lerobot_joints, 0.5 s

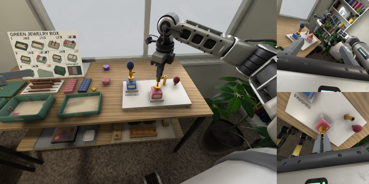R joints 77 50 -68 94 -98 101 7, 476 -261 940, 0 1 -100, 58 -82 0, 6. L joints 27 40 2 101 -56 84 -27, 423 190 1085, 6 -100 -7, -90 -9 42, 110. Torso joints 379. Camera 116 -27 1253, 65 -23 -72, -34 -94 0
{"right_j1.pos": 76.6, "right_j2.pos": 49.7, "right_j3.pos": -68.4, "right_j4.pos": 94.4, "right_j5.pos": -97.9, "right_j6.pos": 101.4, "right_j7.pos": 7.0, "right_grip.pos": 5, "left_j1.pos": 27.1, "left_j2.pos": 39.6, "left_j3.pos": 2.2, "left_j4.pos": 101.4, "left_j5.pos": -56.2, "left_j6.pos": 84.2, "left_j7.pos": -27.0, "left_grip.pos": 100, "t1.pos": 379.4}

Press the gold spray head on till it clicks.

{"right_j1.pos": 75.7, "right_j2.pos": 49.4, "right_j3.pos": -69.0, "right_j4.pos": 94.4, "right_j5.pos": -98.7, "right_j6.pos": 100.7, "right_j7.pos": 7.8, "right_grip.pos": 0, "left_j1.pos": 27.1, "left_j2.pos": 39.6, "left_j3.pos": 2.2, "left_j4.pos": 101.4, "left_j5.pos": -56.2, "left_j6.pos": 84.2, "left_j7.pos": -27.0, "left_grip.pos": 100, "t1.pos": 379.4}
